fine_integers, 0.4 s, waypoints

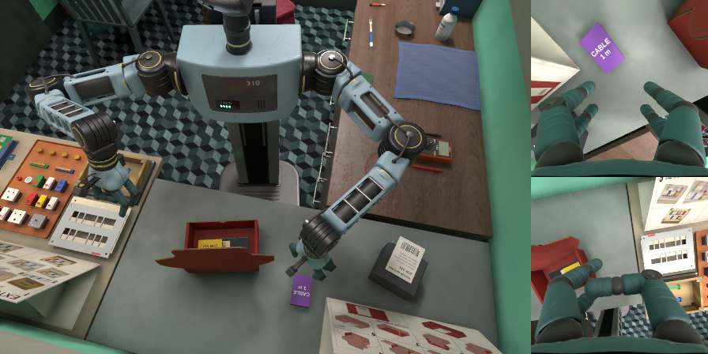R 423 -301 1081, 32 -12 -94, -34 -94 0, 0, tips 18 -30 131, 19 -21 84, -19 30 131, -19 -30 131. L 515 194 921, -1 -1 -100, -73 -68 1, 63, tips 18 40 131, 19 -40 131, -19 -40 131, -19 39 131. Base. Camera 748 105 1834, -47 -4 -88, -3 100 -3
42334,-30094,108140,29860,-5295,5316,0,1840,-3010,13126,1857,-2086,8425,-1857,2974,13095,-1857,-2953,13075,51532,19364,92093,28688,-12481,-111,6312,1837,3976,13111,1857,-3956,13099,-1857,-3966,13101,-1857,3920,13101,0,0,0

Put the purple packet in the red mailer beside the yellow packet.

42337,-30189,108109,29868,-5296,5312,0,1835,-3010,13126,1857,-2074,8424,-1857,3022,13133,-1857,-2982,13078,58348,17473,89259,31249,-2899,-27,6359,1838,4012,13106,1857,-3982,13100,-1857,-3950,13102,-1857,3953,13102,3,0,1
